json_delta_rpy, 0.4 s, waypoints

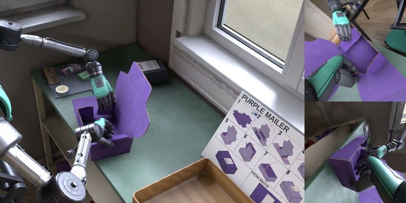R 475 -82 74, 64 -11 -76, 8 99 -8, 28, tips 16 28 124, 18 78 125, 4 64 123, -12 67 121, -27 69 109. L 553 125 57, 14 -4 -99, 21 98 -1, 1, tips 15 -36 125, 21 -51 125, 3 -52 126, -13 -59 121, -27 -57 109. Base. Camera -31 -1057 1141, 45 64 -62, 83 -55 5

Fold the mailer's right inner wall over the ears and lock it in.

{"right": {"position": {"x": 0.0, "y": -2.5, "z": -9.7}, "rotation": {"roll": -1.6, "pitch": 0.7, "yaw": -0.5}, "grip": 0.15, "thumb": {"thumb_x": 0.1, "thumb_y": 19.9, "thumb_z": -6.0}, "index": {"index_x": 3.1, "index_y": -12.2, "index_z": -0.9}, "middle": {"middle_x": 0.0, "middle_y": -0.4, "middle_z": -0.1}, "ring": {"ring_x": 0.0, "ring_y": 0.4, "ring_z": 0.0}, "little": {"little_x": 0.0, "little_y": -0.2, "little_z": 0.0}}, "left": {"position": {"x": 1.0, "y": 0.2, "z": -1.1}, "rotation": {"roll": 0.0, "pitch": 0.1, "yaw": 0.0}, "grip": 0.00, "thumb": {"thumb_x": 5.1, "thumb_y": -39.8, "thumb_z": -22.4}, "index": {"index_x": -1.8, "index_y": 23.6, "index_z": -11.9}, "middle": {"middle_x": 1.1, "middle_y": 13.0, "middle_z": -7.0}, "ring": {"ring_x": 0.0, "ring_y": 11.7, "ring_z": 0.1}, "little": {"little_x": 0.4, "little_y": 6.4, "little_z": -1.1}}, "base": {"forward": -0.1, "left": 0.2, "turn_left": 0.0}}
